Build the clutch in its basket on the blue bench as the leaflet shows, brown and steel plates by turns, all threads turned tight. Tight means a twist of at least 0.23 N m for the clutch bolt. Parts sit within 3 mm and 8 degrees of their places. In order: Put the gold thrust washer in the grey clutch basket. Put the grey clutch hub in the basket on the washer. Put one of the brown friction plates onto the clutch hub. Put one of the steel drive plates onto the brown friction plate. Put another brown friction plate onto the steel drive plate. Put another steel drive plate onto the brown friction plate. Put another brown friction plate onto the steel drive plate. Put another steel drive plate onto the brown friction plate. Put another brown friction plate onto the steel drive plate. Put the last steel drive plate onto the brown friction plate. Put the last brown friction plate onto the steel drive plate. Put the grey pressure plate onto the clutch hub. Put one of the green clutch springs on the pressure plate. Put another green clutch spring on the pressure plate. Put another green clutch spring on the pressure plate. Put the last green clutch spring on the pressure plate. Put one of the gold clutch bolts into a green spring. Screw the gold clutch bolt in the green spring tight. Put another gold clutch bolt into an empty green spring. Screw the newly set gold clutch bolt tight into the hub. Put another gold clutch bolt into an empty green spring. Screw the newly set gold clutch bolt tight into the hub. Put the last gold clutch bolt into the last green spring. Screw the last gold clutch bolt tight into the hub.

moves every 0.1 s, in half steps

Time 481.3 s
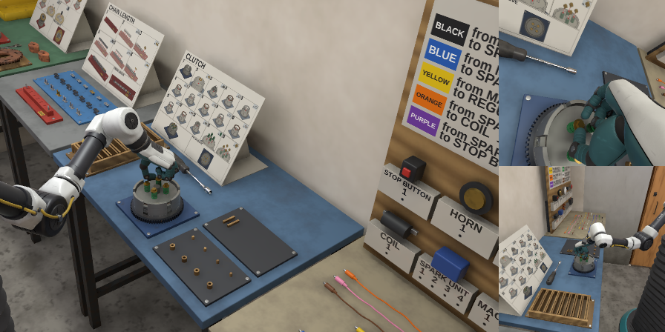C534 R452726555493600497594507534006t518532606i518562608m507543574r490540566l478539559e397698479

R500496504500380500500
R498496503500382500500
R498496503502380501500
R496496502502380501500
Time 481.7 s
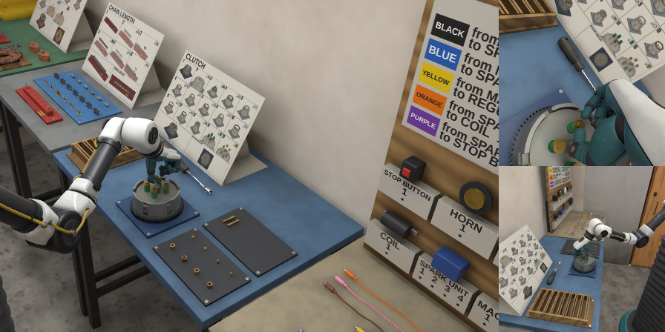C534 R452726556498600492535508593006t518532606i518562608m507543574r490540566l478539560e409699470

R496496502502384501500
R494496501501386503500t500503500i501497500
R496496500501390503500t500505500i501495500
R496494500501394503500
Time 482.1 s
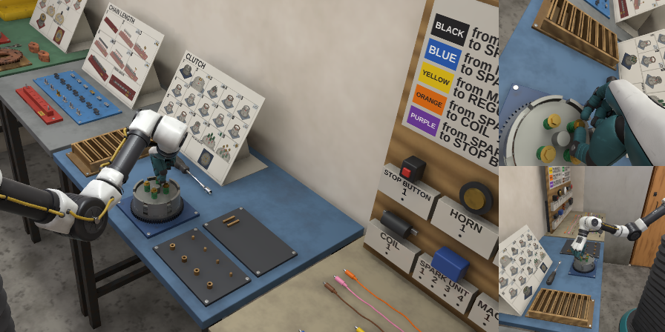C534 R452726556504600494455508589003t518534606i519560608m507543574r490540566l478539560e421690474

R496494500499402502500t500498500i499500500
R494496498499418502500t500502498i501495497m500500499r500500499l501500499
R494496498500436500500t500506496i501492495m500500497r500500497l501500497
R495494497500472500500t501510495i502489494
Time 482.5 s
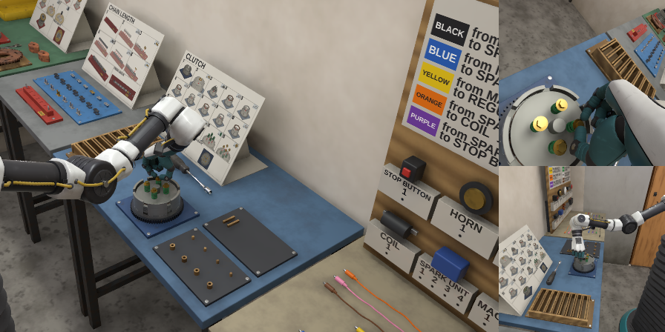C534 R452726557506600497412507547002t518535605i518559608m507543573r490540565l479539558e423674488

R496494495500510500500t500506498i501492496m500500497r500500497l501500497
R499496494500548500500t500503499i500498499m500500497r500500497l501501497
R499496494500574500500t501504498i501496499m500500497
R499496494500592500500t501506497i501495497m500500497r500500497l500500498
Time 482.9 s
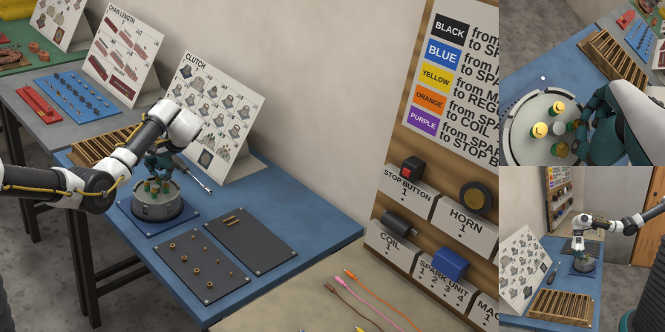C534 R452725557505600495428507569000t517536606i519557607m507543569r491540561l480540555e423683481

R499498497500602500500t501507496i501493496m500500497l500500498
R499498497500608500500t502509495i502492495m500500497r499500497l500500498
R498498496500612500500i502491495m500500497l500501498
R498498496501614498500t502510495i502490495r500501498
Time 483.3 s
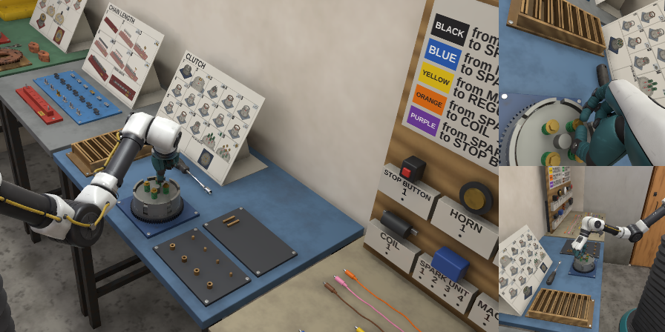C534 R453725556500600492495508600000t518536606i520557607m507544565r490540558l479540552e417695470

R496498495501616498500m500501498l500501499
R495498497501616498500r500501499l500501499
R495498497500616500500
R495498497500616500500
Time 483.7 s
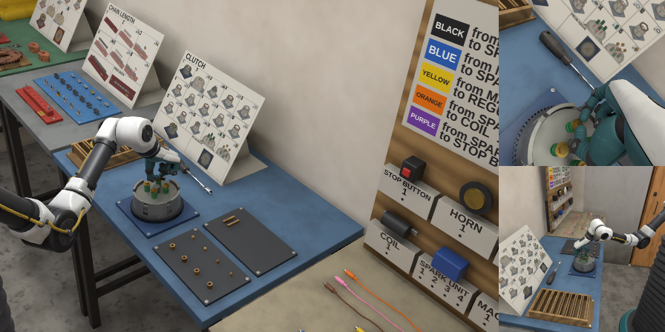C534 R452725555494600495570508571000t518536606i520556607m507544563r490541557l478541551e403700473

R494498498499616497500m500501499r500502499
R494498498499616497500
R494498498500616500500
R494498498500608500500
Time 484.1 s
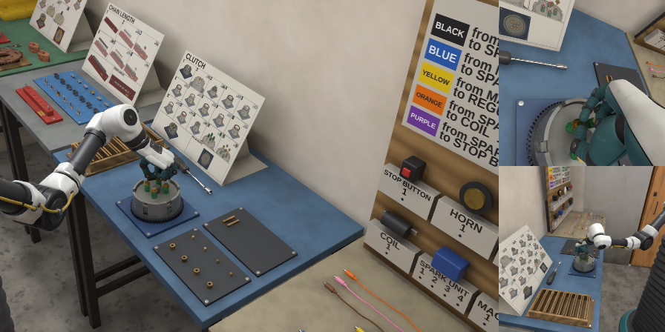C534 R452725555492600501600508496000t518536606i520556607m507545562r490543556l478541551e396693485

R494498501499586497500
R496498500499558497500t500507497i500494497
R497498501498528499500t500501500i500499500
R497498501500510500500t500498500i500502500
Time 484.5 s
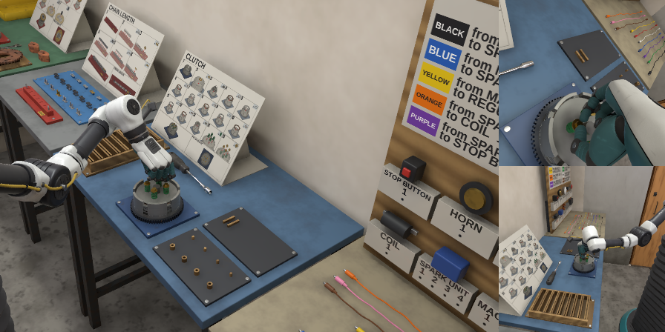C534 R451725555494600503588507453000t518536606i519556608m507545562r490543556l478541551e397684493

Rt500496501i500504500
Ri500504500
Rt500498500i500503500m500499502r500499501l500499501
R497494498i499502500m500498506r500499502l501497503
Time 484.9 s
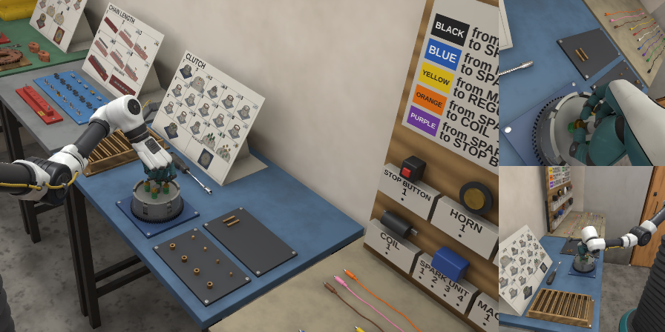C534 R451726555494600504588507453006t518532607i519560607m507545563r490543556l478541551e397684493

Rm500498507r500498506l500498505
Rm500499507r500499504
Rm500500506l500500502
Rr500498503l500501503
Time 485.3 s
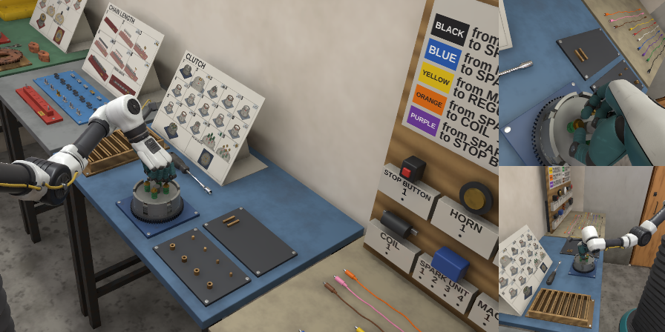C534 R451726555494600504588507453005t518532606i518562607m507543572r490541561l478539556e396684493

R498496499500488500500r500498503
R500496500499454502500r500499503l500500503
R500498500499422502500
R501496498500400500500r500501501
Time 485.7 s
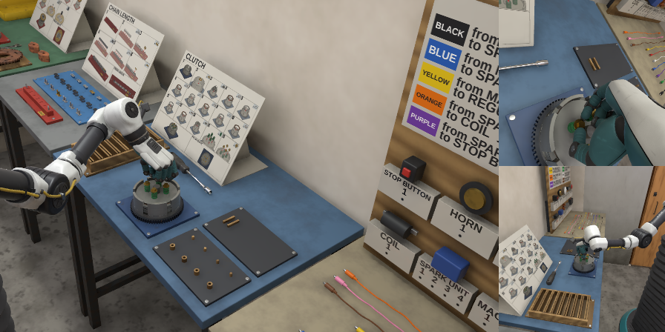C534 R451726555492600501598508481006t518532606i518562608m507543573r490539564l478539559e396690488

R501496498501390498500m500500501r500501501l501500501
R502496501501386498500
R501496503500384500500
R498496503502384501500
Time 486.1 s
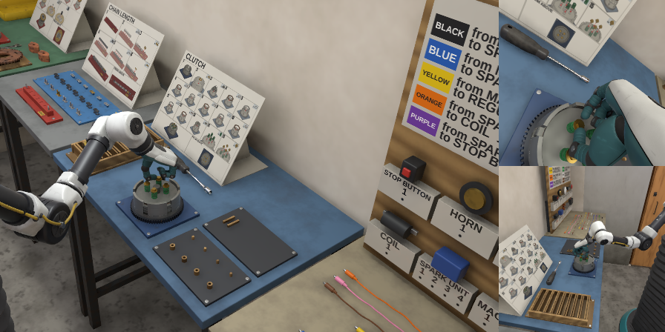C534 R452726555494600495581508558006t518532606i518562608m507543574r491540565l479539560e400699476

R498496503502384501500t500505500i500495500
R496496502502384501500
R496496502501390503500
R496496502501402503500t500498500i501495500
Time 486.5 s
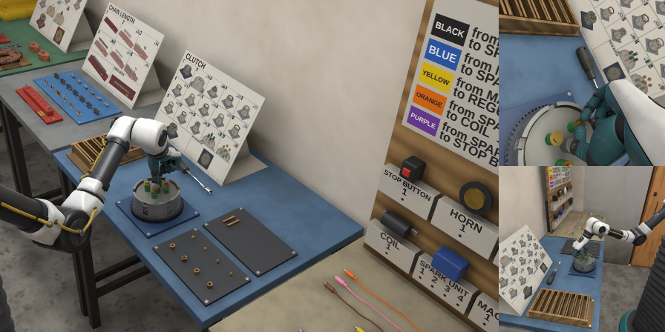C534 R452726556500600492512508599000t518535607i518558608m507543574r491540565l479539560e413697470

R497496501502430501500t500500499i501497499m499500499l500500499
R497496501502474501500t500502498i501497498m500500498r499500498l500500498
R497496498501520503500t500505498i500496498m500500497l500500497
R498496496499560502500t500505498i500496498m500500497r500500497
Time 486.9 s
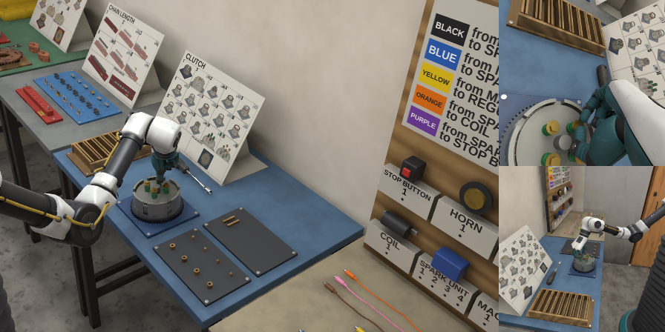C534 R452725557501600493488507599000t518535606i519555607m506543572r490540564l479539558e417695470

R499498494500586500500i501495498m500500497r500500497l501500497
R498498496500596500500t501506497i501494497m500500497r500500497
R498498496498598499500t501507497m500500497r500500497l501501498
R496498495498598499500t501508496i501492496m500500497r500501497l500500498
